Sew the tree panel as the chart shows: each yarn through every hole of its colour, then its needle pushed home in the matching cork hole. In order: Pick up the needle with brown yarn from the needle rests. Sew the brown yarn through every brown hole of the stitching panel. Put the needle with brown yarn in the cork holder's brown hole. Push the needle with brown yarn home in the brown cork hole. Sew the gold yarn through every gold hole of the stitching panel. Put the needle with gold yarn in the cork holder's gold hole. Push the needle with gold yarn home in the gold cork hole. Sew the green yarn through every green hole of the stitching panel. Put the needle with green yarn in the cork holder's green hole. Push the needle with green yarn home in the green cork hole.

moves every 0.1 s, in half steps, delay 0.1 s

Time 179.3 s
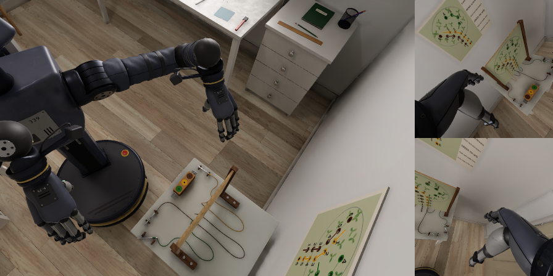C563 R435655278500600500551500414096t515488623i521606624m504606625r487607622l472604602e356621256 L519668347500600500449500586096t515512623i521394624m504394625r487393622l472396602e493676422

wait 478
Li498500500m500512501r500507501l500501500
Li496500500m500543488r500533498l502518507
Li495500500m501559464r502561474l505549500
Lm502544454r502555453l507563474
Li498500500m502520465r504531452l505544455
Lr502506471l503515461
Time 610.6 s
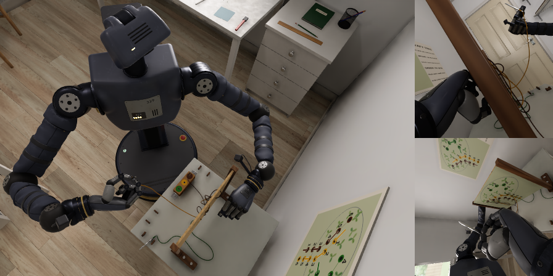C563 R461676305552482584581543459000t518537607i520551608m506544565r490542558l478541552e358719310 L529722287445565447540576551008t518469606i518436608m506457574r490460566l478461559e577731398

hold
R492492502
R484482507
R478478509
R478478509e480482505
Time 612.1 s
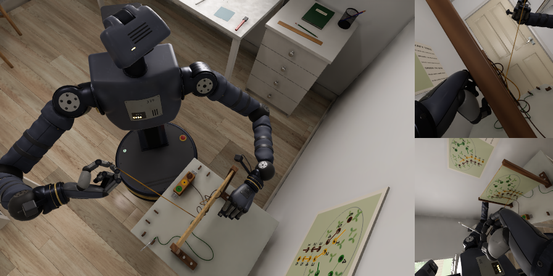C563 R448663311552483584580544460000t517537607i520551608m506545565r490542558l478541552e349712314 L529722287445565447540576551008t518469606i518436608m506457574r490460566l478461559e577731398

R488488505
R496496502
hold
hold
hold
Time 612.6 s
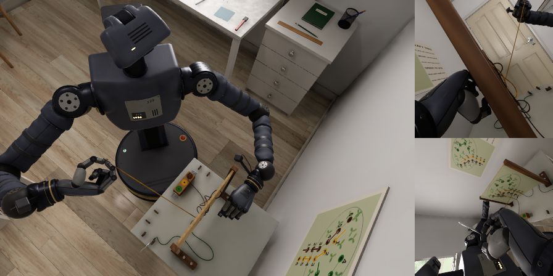C563 R446661312551482584581544460000t517537607i520551608m506545565r490542558l478541552e348710314 L529722287445565447540576551008t518469606i518436608m506457574r490460566l478461559e577731398

hold
hold
hold
hold
hold
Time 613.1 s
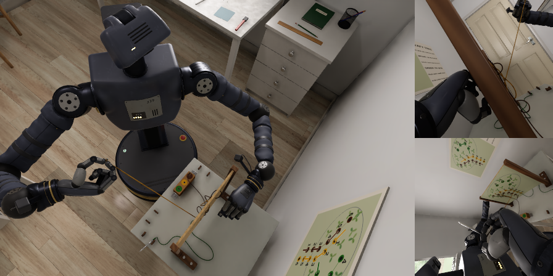C563 R446661312551482584581544460000t517537607i520551608m506544565r490542558l478541552e348710314 L529722287445565447540576551008t518469606i518436608m506457574r490460566l478461559e577731398

hold
hold
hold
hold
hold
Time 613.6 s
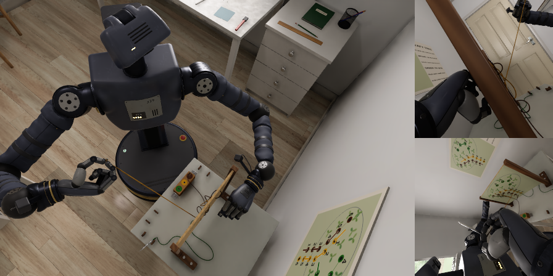C563 R446661312551482584581544460000t517537607i520551608m506544565r490542558l478541552e348710314 L529722287445565447540576551008t518469606i518436608m506457574r490460566l478461559e577731398

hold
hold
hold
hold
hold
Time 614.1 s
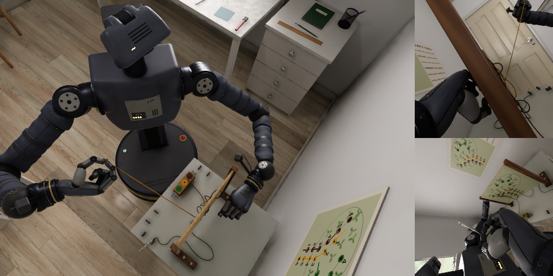C563 R446661312551482584581544460000t517537607i520551608m506545565r490542558l478541552e348710314 L529722287445565447540576551008t518469606i518436608m506457574r490460566l478461559e577731398

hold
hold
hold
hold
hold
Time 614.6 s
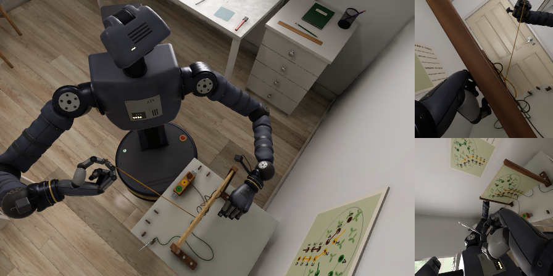C563 R446661312551482584581544460000t517537607i520551608m506544565r490542558l478541552e348710314 L529722287445565447540576551008t518469606i518436608m506457574r490460566l478461559e577731398

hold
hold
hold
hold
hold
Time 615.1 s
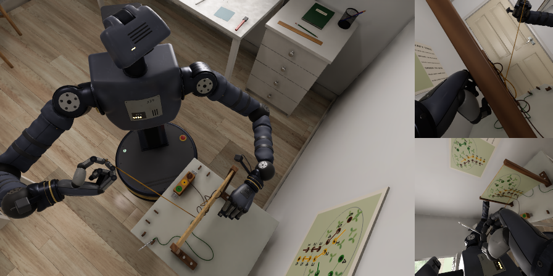C563 R446661312551482584581544460000t517537607i520551608m506545565r490542558l478541552e348710314 L529722287445565447540576551008t518469606i518436608m506457574r490460566l478461559e577731398

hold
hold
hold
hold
R488488505
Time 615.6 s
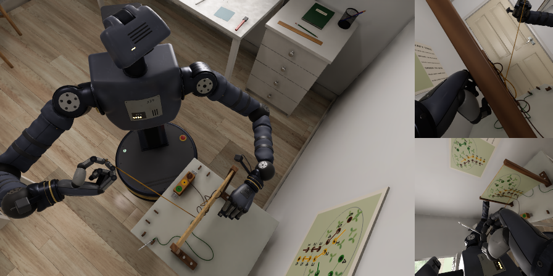C563 R446661312551482584581544460000t517537607i520551608m506545565r490542558l478541552e348710314 L529722287445565447540576551008t518469606i518436608m506457574r490460566l478461559e577731398

R478478509
R473474511
R475476511
R475474511
R475474511
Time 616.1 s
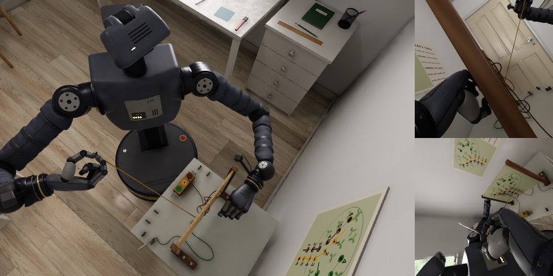C563 R440655314551483584580544460000t517537607i520551608m506545565r490542558l478541552e345708316 L529722287445565447540576551008t518469606i518436608m506457574r490460566l478461559e577731398

R473474511
R475476511
R475474511
R476476509t501504498i501495496r499501499
R484484507
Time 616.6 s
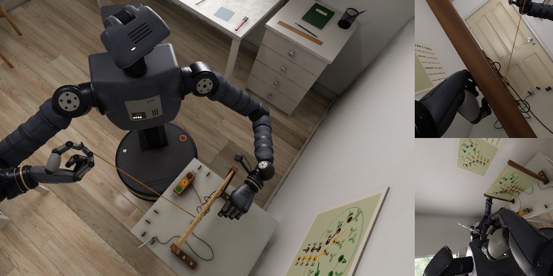C563 R434648317552483584580544460000t517537607i520552608m506545565r490542558l478541552e342705318 L529722287445565447540576551008t518469606i518436608m506457574r490460566l478461559e577731398

hold
hold
hold
hold
hold
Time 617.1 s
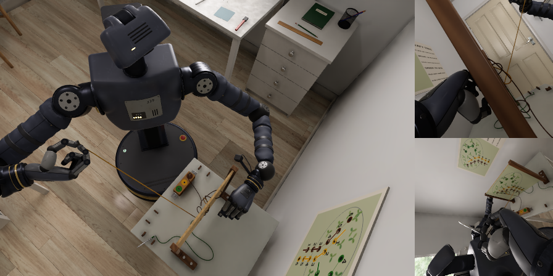C563 R432647317551482584581544460000t518537607i520551608m506545565r490542557l478541552e341704319 L529722287445565447540576551008t518469606i518436608m506457574r490460566l478461559e577731398

hold
hold
hold
hold
hold
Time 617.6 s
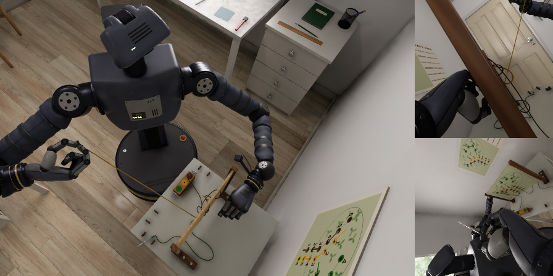C563 R432647317551482584581544460000t518537607i520551608m506545565r490542557l478541552e341704319 L529722287445565447540576551008t518469606i518436608m506457574r490460566l478461559e577731398

hold
hold
R490492505e488488509
R480482509e487486511
R477478511
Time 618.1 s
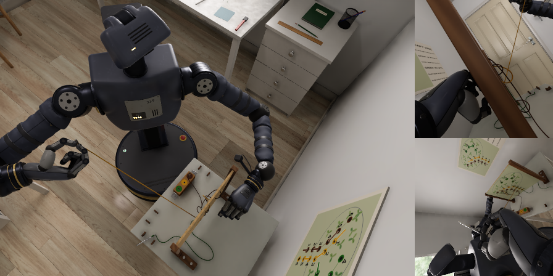C563 R431646318551482584581544460000t518537607i520551608m506545565r490542557l478541552e340703319 L529722287445565447540576551008t518469606i518436608m506457574r490460566l478461559e577731398

R478478509
R478478509
R478478509
R478478509
R478480509
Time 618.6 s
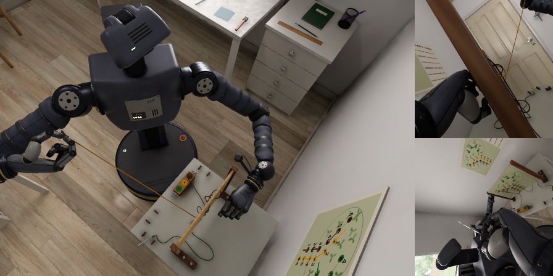C563 R425640320551482584580544460000t518537607i520551608m506545565r490542557l478541552e338700321 L529722287445565447540576551008t518469606i518436608m506457574r490460566l478461559e577731398

R486488505
hold
hold
hold
hold
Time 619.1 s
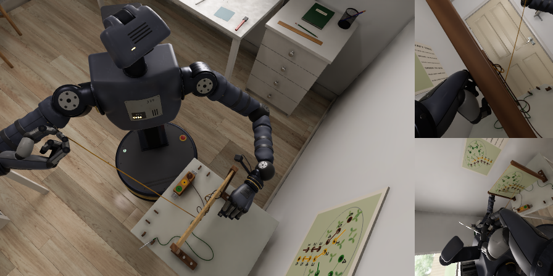C563 R423638321551483584581544460000t518537607i520551608m506545565r490542557l478541552e337699322 L529722287445565447540576551008t518469606i518436608m506457574r490460566l478461559e577731398

R500500502
hold
hold
hold
hold
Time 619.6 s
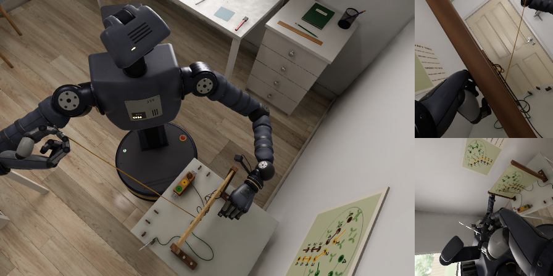C563 R423638321551482584581544460000t518537607i520551608m506545565r490542557l478541552e337699322 L529722287445565447540576551008t518469606i518436608m506457574r490460566l478461559e577731398

hold
hold
hold
hold
hold
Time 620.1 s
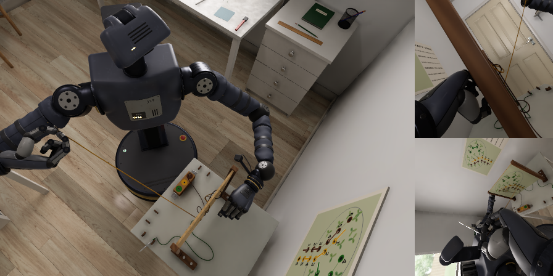C563 R423638321551482584581544460000t518537607i520551608m506545565r490542557l478541552e337699322 L529722287445565447540576551008t518469606i518436608m506457574r490460566l478461559e577731398

hold
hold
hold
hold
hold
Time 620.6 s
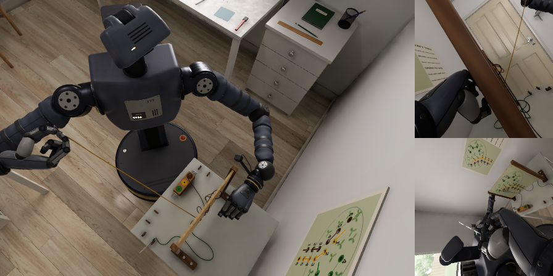C563 R423638321551482584581544460000t518537607i520551608m506545565r490542557l478541552e337699322 L529722287445565447540576551008t518469606i518436608m506457574r490460566l478461559e577731398

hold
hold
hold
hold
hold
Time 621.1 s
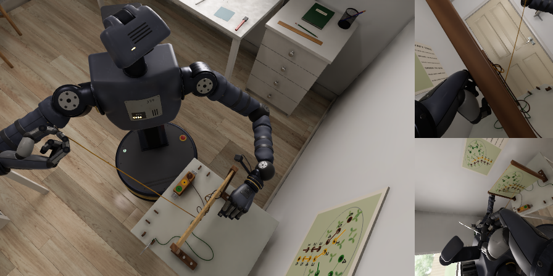C563 R423638321551482584581544460000t518537607i520551608m506545565r490542557l478541552e337699322 L529722287445565447540576551008t518469606i518436608m506457574r490460566l478461559e577731398

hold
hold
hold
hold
Ri500496498
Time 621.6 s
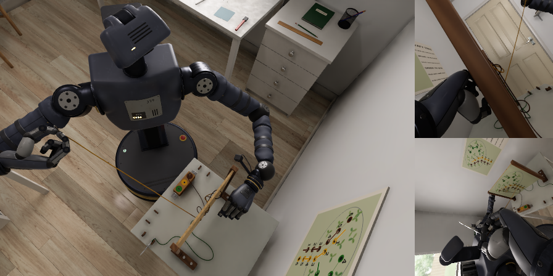C563 R423638321551482584581544460000t518537607i520551608m506545565r490542557l478541552e337699322 L529722287445565447540576551008t518469606i518436608m506457574r490460566l478461559e577731398

hold
hold
hold
R494494502
R486486505
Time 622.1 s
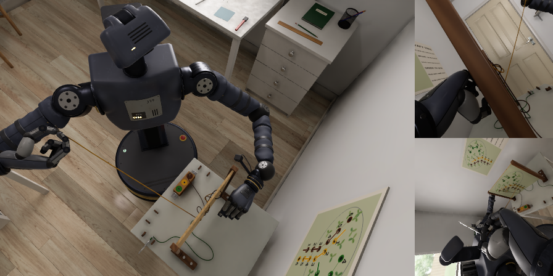C563 R423638321551482584581544460000t518537607i520551608m506545565r490542557l478541552e337699322 L529722287445565447540576551008t518469606i518436608m506457574r490460566l478461559e577731398

R482482507
R484484509
R484484509
R484484507
R484484507
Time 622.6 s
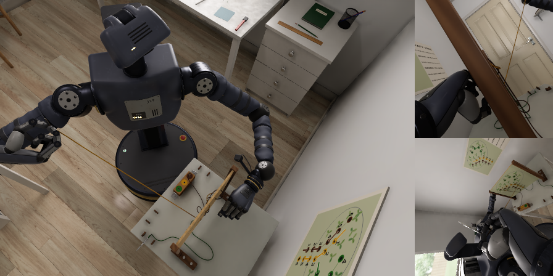C563 R418634323551482584581544460000t518537607i520551608m506545565r490542557l478541552e336697323 L529722287445565447540576551008t518469606i518436608m506457574r490460566l478461559e577731398

R484486507
R490490505
hold
R500500500
hold
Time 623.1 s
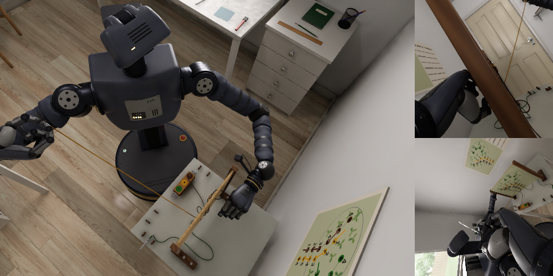C563 R416631324551483584581544460000t518537607i520551608m506545565r490542557l478541552e335696323 L529722287445565447540576551008t518469606i518436608m506457574r490460566l478461559e577731398

hold
hold
hold
hold
hold
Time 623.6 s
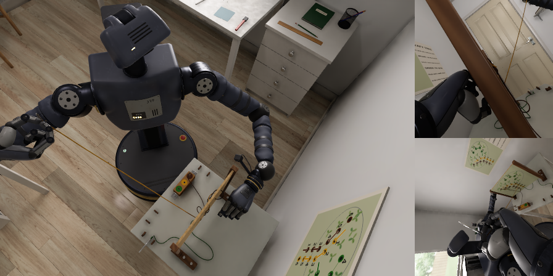C563 R416631324551482584581544460000t518537607i520551608m506545565r490542557l478541552e335696324 L529722287445565447540576551008t518469606i518436608m506457574r490460566l478461559e577731398

hold
hold
hold
hold
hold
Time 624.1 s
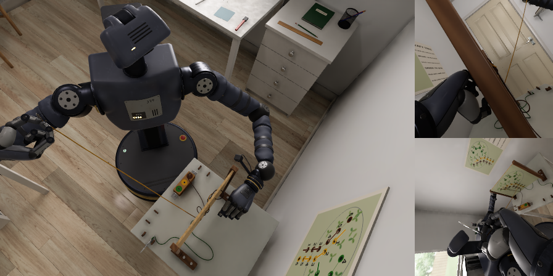C563 R416631324551482584581544460000t518537607i520551608m506545565r490542557l478541552e335696324 L529722287445565447540576551008t518469606i518436608m506457574r490460566l478461559e577731398

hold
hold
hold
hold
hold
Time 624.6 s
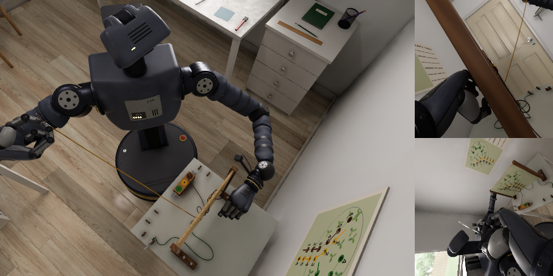C563 R416631324551482584581544460000t518537607i520551608m506545565r490542557l478541552e335696324 L529722287445565447540576551008t518469606i518436608m506457574r490460566l478461559e577731398

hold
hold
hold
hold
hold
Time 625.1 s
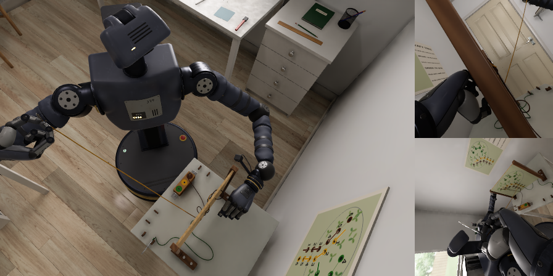C563 R416631324551482584581544460000t518537607i520551608m506545565r490542557l478541552e335696324 L529722287445565447540576551008t518469606i518436608m506457574r490460566l478461559e577731398

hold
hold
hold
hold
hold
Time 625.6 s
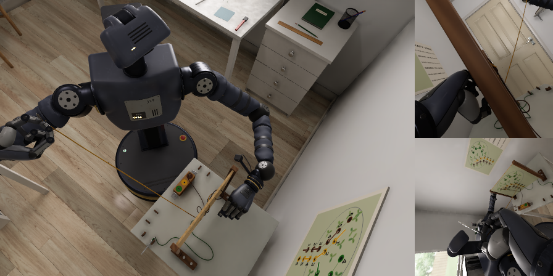C563 R416631324551482584581544460000t518537607i520551608m506545565r490542557l478541552e335696324 L529722287445565447540576551008t518469606i518436608m506457574r490460566l478461559e577731398

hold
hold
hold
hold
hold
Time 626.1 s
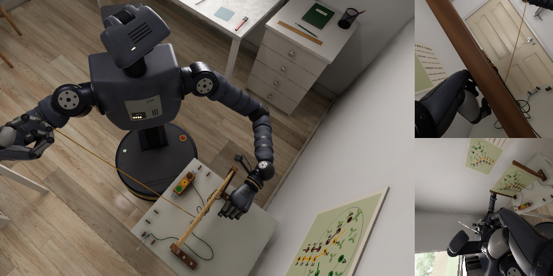C563 R416631324551482584581544460000t518537607i520551608m506545565r490542557l478541552e335696324 L529722287445565447540576551008t518469606i518436608m506457574r490460566l478461559e577731398

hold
R504506500502502504500
R532534494509504520500
R560564491518508535500
R573580488520510541500
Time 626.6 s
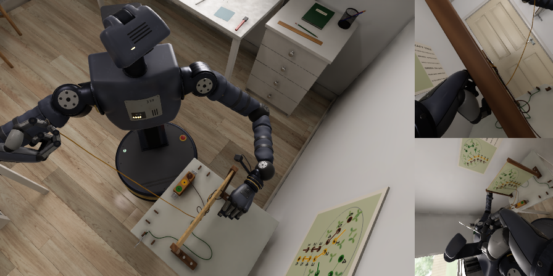C563 R420636323555484582575553461000t518537607i520551608m506545565r490542557l478541552e335695324 L529721287445565447540576551008t518469606i518436608m506457574r490460566l478461559e577731398

R573584484520512543500
R571584484520512543500
R571584482520512541500
R569584482518512539500e526496469
R569586480516512539500
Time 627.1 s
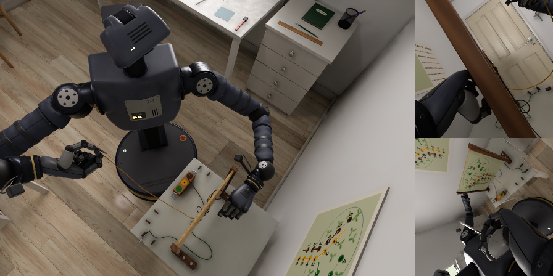C563 R441659319567492574545583468000t518537607i520551608m506545565r490542557l478541552e340695318 L529722287445565447540576551008t518469606i518436608m506457574r490460566l478461559e577731398

R567586480516512537500
R567586480516512535500
R565586481516512533500
R565586481514512531500
R565588481514512529500
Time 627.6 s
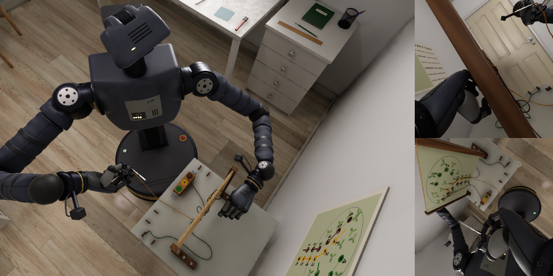C563 R459683313575505566512597479000t518537607i520551608m506545565r490542557l478541552e351696307 L529722287445565447540576551008t518469606i518436608m506457574r490460566l478461559e577731398

R565588481512512529500
R565588483511512527500
R567588484511512523500
R567590486511512521500e559518477
R565590489509510520500
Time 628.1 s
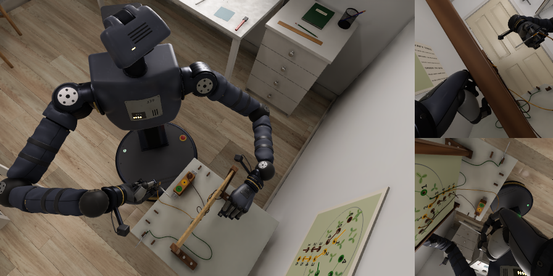C563 R477708309578516560487599491000t518537607i520551608m506545565r490542557l478541552e367701299 L529722287445565447540576551008t518469606i518436608m506457574r490460566l478461559e577731398

R568588492509510518500
R568586496509510514500
R564576497507510510500
R556562493504508508500
R543538480
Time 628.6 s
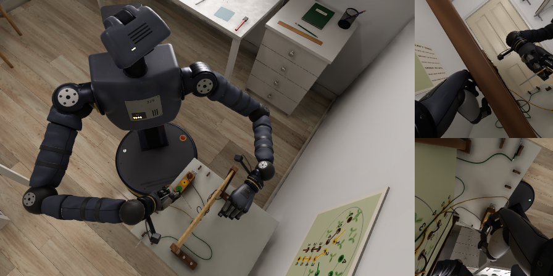C563 R495730307580522555473596500000t518537607i520551608m506545565r490542557l478541552e384708295 L529722287445565447540576551008t518469606i518436608m506457574r490460566l478461559e577731398

R529514472
R513502479
hold
R500500500500502500500
hold
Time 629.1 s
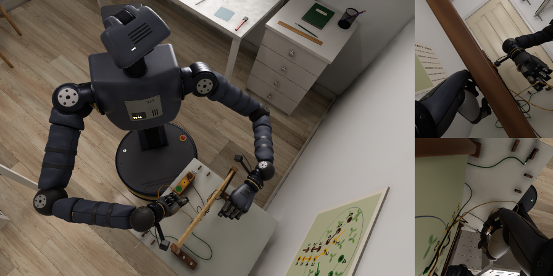C563 R500734302581523554472596501000t518537607i520551608m506545565r490542557l478541552e391709294 L529722287445565447540576551008t518469606i518436608m506457574r490460566l478461559e577731398

hold
hold
hold
hold
hold
